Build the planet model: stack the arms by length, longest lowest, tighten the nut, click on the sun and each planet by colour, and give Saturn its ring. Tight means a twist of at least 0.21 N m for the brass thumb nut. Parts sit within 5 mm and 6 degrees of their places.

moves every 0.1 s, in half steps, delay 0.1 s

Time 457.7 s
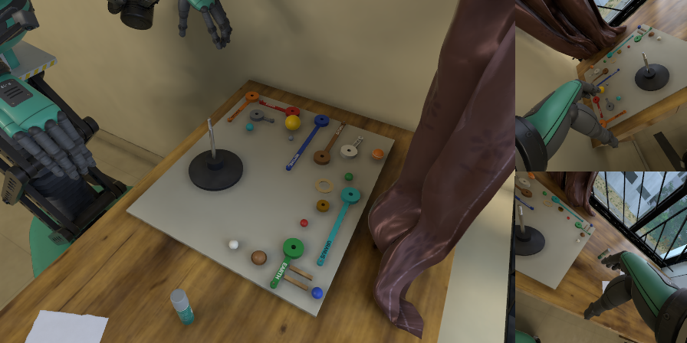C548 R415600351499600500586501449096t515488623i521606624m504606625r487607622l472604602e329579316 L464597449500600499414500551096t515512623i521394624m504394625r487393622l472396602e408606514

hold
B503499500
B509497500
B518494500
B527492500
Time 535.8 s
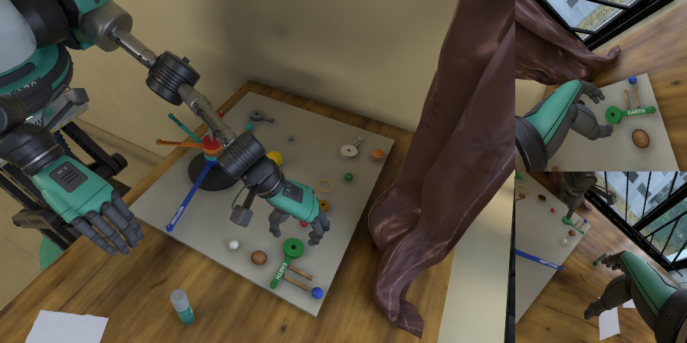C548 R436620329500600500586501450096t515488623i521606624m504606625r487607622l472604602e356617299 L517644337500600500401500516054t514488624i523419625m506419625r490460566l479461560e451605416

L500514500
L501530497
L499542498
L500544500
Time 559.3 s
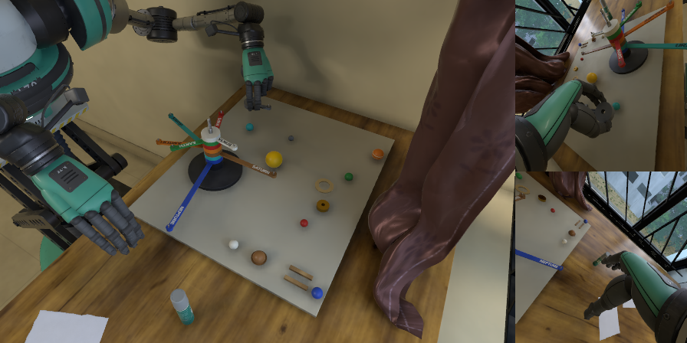C548 R436620329500600500586501450096t515488623i521606624m504606625r487607622l472604602e357618299 L493635437500600500477500597036t515480624i524429625m506428625r490459558l479459552e427614506

L462436418498472501500
L461440414498472501500
L460442412498470501500m500510497r499499499
L459444414498470501500
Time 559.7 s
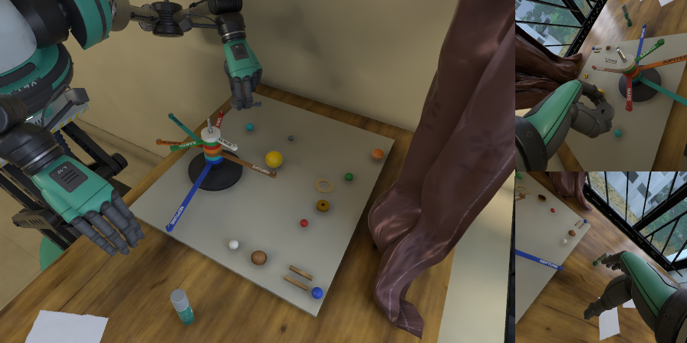C548 R436620329500600500586500450096t515488623i521606624m504606625r487607622l472604602e357618299 L485622419500600501457500590036t515480624i524429625m506428625r490458557l478458551e435607505

L460444418498472501500
L466448423498474501500
L475460439498478501500
L481474460498486501500
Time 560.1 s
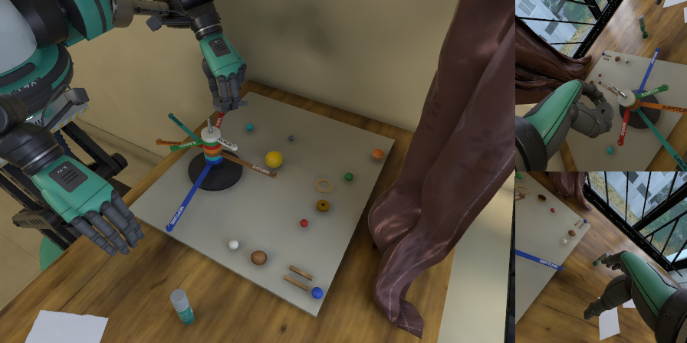C548 R436620329500600500586500450096t515488623i521606624m504606625r487607622l472604602e357618299 L477611403500600500440500580036t515480624i524429625m507428625r490457556l478458551e448603494

L490488482
hold
L500498500
hold
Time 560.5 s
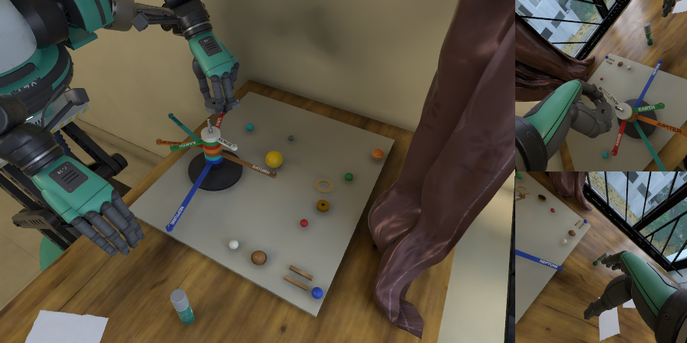C548 R436620329500600500586500450096t515488623i521606624m504606625r487607622l472604602e357618299 L475609399500600500437500577036t515480624i524429625m507428625r490457556l478458551e450604491

hold
hold
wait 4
L491502490
L483504478
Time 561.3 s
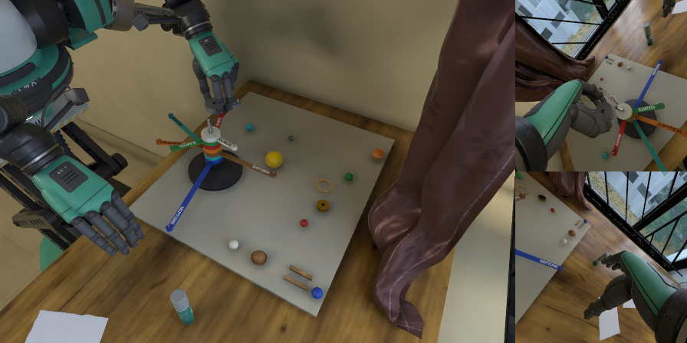C548 R436620329500600500586501450096t515488623i521606624m504606625r487607622l472604602e357618299 L475609399500600500437500577036t515480624i524429625m507428625r490457556l478458551e450604490

L480510477
L486516483
L491518492
L497514499
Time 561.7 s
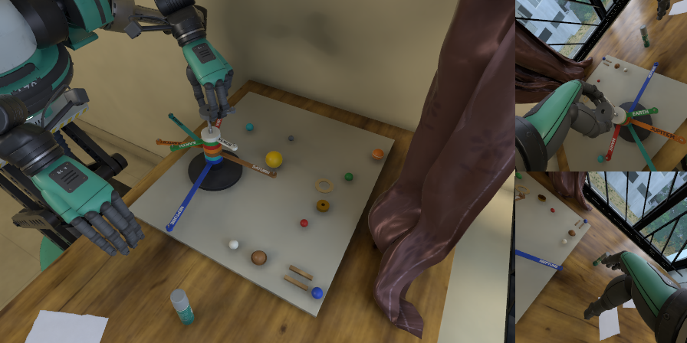C548 R436620328500600500586501450096t515488623i521606624m504606625r487607622l472604602e357618299 L472612395500600500437500577036t515480624i524429625m507428625r490457556l478458551e451606488

L500512500
L500510500
L500506500
hold
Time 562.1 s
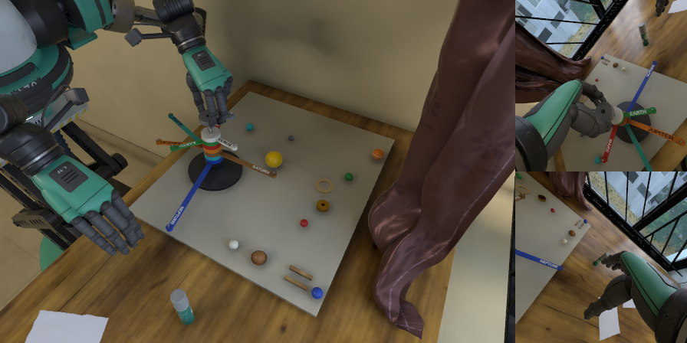C548 R436620329500600500586501450096t515488623i521606624m504606625r487607622l472604602e357618299 L472614395500600500437500577036t515480624i524429625m507428625r490457556l478458551e450607489

hold
L498510501
L500524500
L501534502
